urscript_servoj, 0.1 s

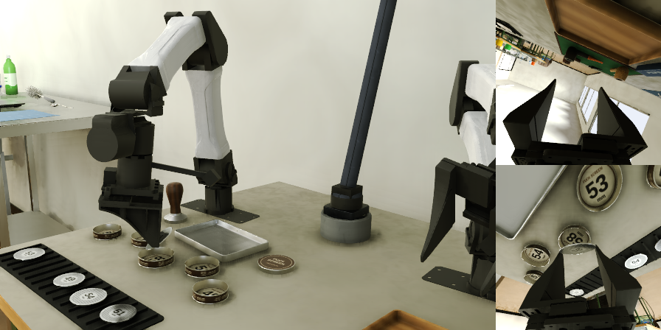R joints 20 11 108 58 95 60, 340 -174 53, 9 -7 -99, 65 76 0, 57. L joints -31 -54 153 29 52 -12, 282 319 117, 85 -21 -49, 12 97 -21, 75. Camera 878 523 382, -73 -65 -23, -67 75 0
servoj([0.3513, 0.1889, 1.8776, 1.0182, 1.6660, 1.0541]) # right
rq_move(62) # right
servoj([-0.5410, -0.9395, 2.6634, 0.5105, 0.9091, -0.2071]) # left
rq_move(0) # left

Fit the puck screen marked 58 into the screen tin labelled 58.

servoj([0.3454, 0.1864, 1.8970, 1.0059, 1.6616, 1.0435]) # right
rq_move(70) # right
